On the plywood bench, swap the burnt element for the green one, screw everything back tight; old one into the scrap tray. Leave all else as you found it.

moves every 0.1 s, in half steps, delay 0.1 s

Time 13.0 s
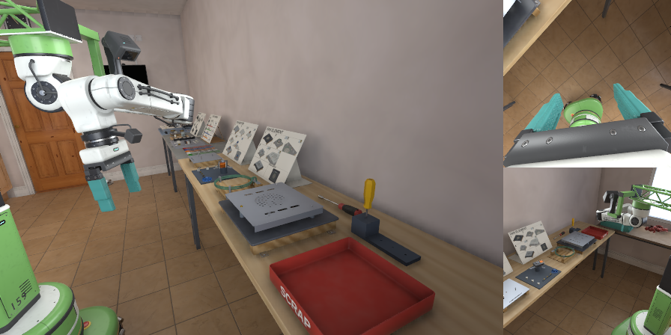C517 R422555384512599500490501401094e438509462

hold
R506498502
R526490504497498497500
R559476513492496493500
R596460527489492490500
R626446546486490485500
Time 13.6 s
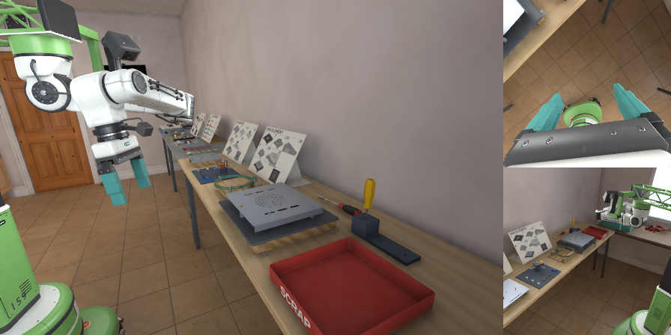C517 R430551386515599496492498400094e438507466

R644434568486490479500e477478596
R648426588487488475500e470478599
R637426602491488476500e466480592
R616430601495490477500
R587442587498492480500
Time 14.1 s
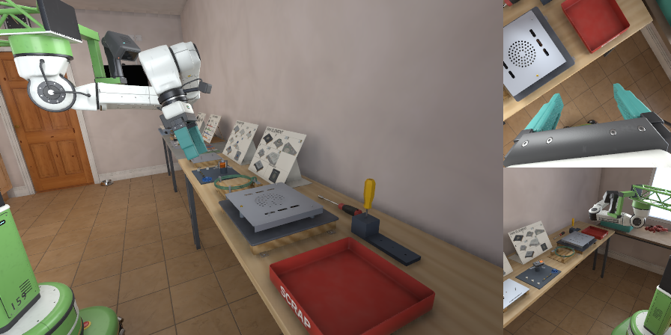C517 R467534408535593489500488401094e432501490

R552462559498494487500
R522484528
hold
R500498500501500498500
hold
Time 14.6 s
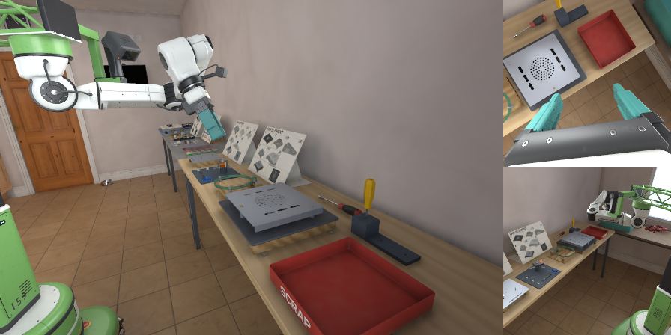C517 R477527418542590489503486401094e427498500

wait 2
R500502500
R500512500e501512498
R500528500e501530498
R498542499e501542498
R498550499e500548500
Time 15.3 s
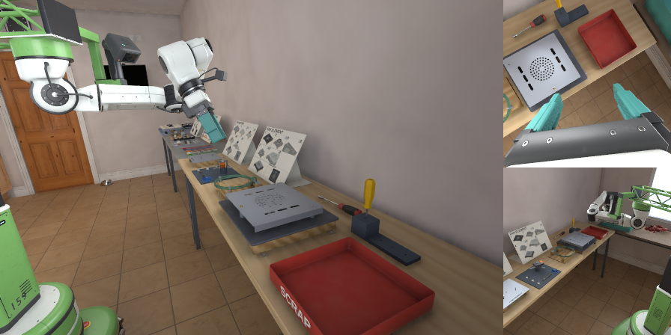C517 R477530418543590489502487401094e427501500

R500552500e500550500
R500550500e500550500
R500546500e500546500
R498536499e503540499
R498520499
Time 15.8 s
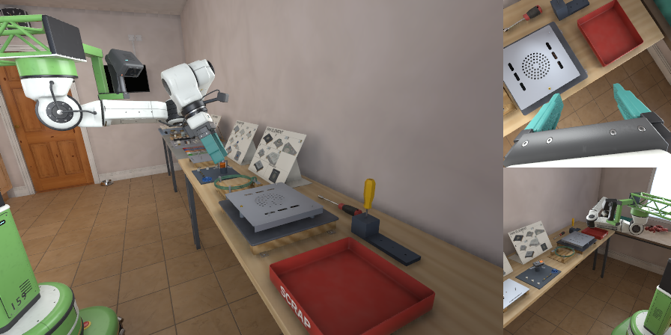C517 R477544418543590489502487401094e427514500

R500506500e501510498
hold
hold
hold
hold
B502498501
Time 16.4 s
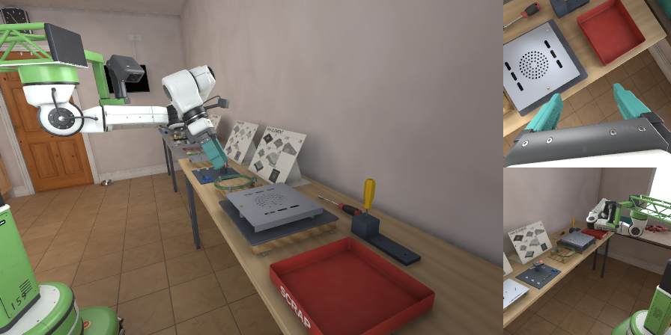C517 R477546418543590489502487401094e427518500

B505494503
B509490505
B513486508
B517483510
B520479512
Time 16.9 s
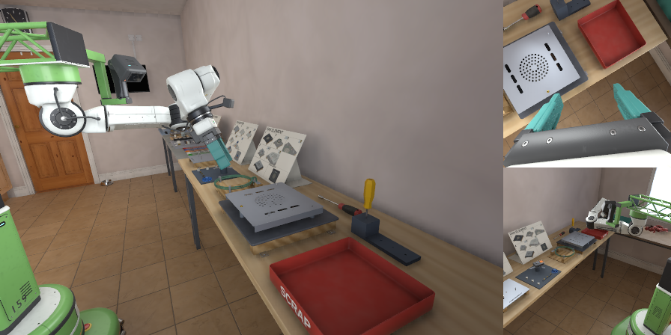C517 R481546418543590490504487401094e430518498

B523475514
B526472515
B529469517
B532466519
B534464520
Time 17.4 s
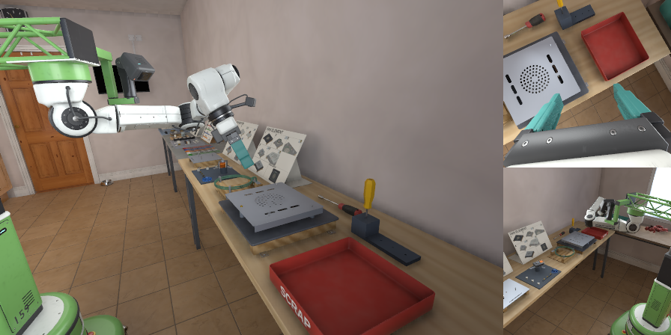C517 R497546417543590492509487401094e441518494

B536463521
B538461522
B538460522
B539459522
B539459523
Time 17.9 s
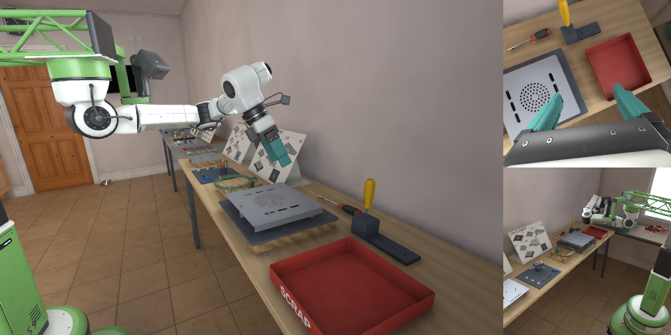C517 R520546416544590496517487402094e458518489

B539459523
B539460522
B538461522
B536462521
B534464520
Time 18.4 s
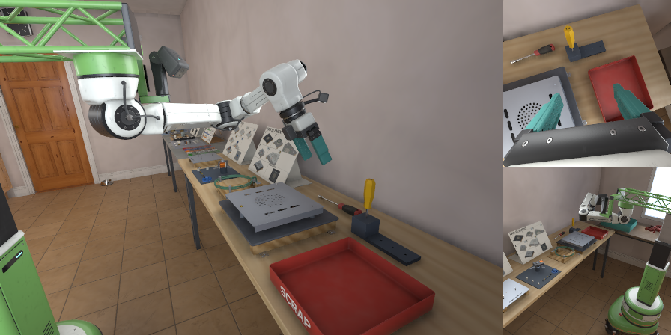C517 R547546418544590500527487405094e481518484

B532466519
B530468518
B527471516
B524474514
B521478512
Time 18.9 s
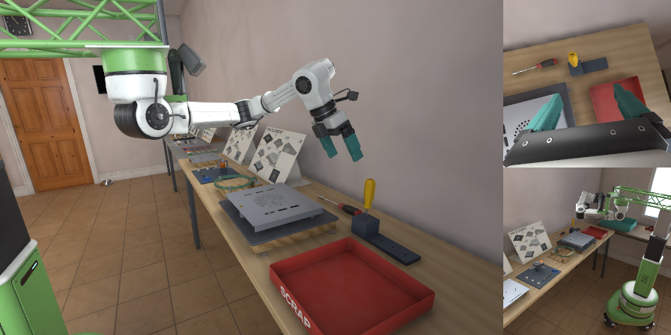C517 R565546421544590503533487406094e492518483

B518482510
B514485508
B510489506
B506493504
hold
